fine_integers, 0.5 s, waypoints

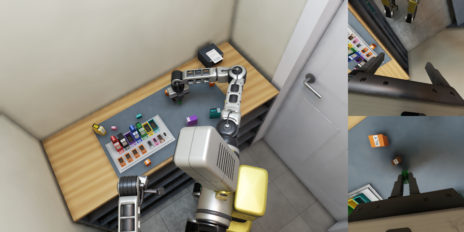R 330 -484 64, 0 -1 -100, -83 -55 0, 15. L 317 126 328, 0 0 -100, 0 100 0, 110. Base. Camera 97 259 1301, 17 -45 -88, -97 -24 -6
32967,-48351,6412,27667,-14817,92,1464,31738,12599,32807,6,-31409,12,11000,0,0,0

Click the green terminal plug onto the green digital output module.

44730,-33727,12616,28671,-12692,76,0,31761,12602,32804,3,-31406,11,11000,-17,7,1
